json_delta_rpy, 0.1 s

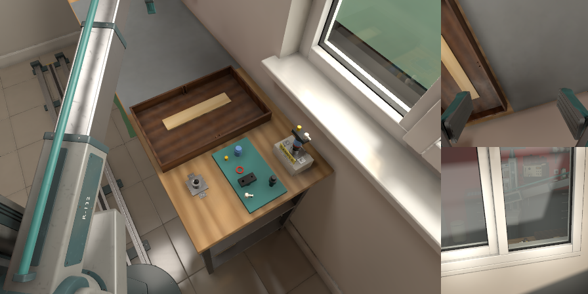R 324 856 1108, 0 0 -100, 0 100 0, 96. Base. Camera 376 -87 1659, 10 52 -85, 98 -20 -1

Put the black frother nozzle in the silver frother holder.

{"base": {"forward": 6.6, "left": -19.3, "turn_left": 0.0}}
